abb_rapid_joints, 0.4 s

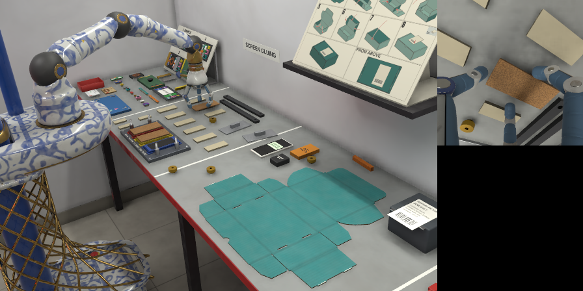R joints -33 75 -39 56 43 61 -5, 648 168 31, 0 0 -100, 100 3 0, 71, tips 0 -44 147, 38 21 146, -38 21 146. Torso joints 557. Base. Camera -137 -1538 808, 40 79 -47, 87 -48 -7
MoveAbsJ [-33.0,75.1,-38.6,56.3,43.4,60.9,-4.8], vmax, fine, tool0;
g_MoveTo 71.0;
Set_thumb [0.0,-43.7,146.8];
Set_index [38.0,21.4,146.2];
Set_middle [-37.5,21.5,146.3];
Set_torso [557.4];
Set_base [0.0,0.0,0.0];

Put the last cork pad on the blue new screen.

MoveAbsJ [-32.6,76.6,-38.0,55.7,43.6,59.9,-4.7], vmax, fine, tool0;
g_MoveTo 71.6;
Set_thumb [0.0,-43.9,146.8];
Set_index [38.4,21.5,146.2];
Set_middle [-37.8,21.6,146.3];
Set_base [0.0,-0.1,0.0];
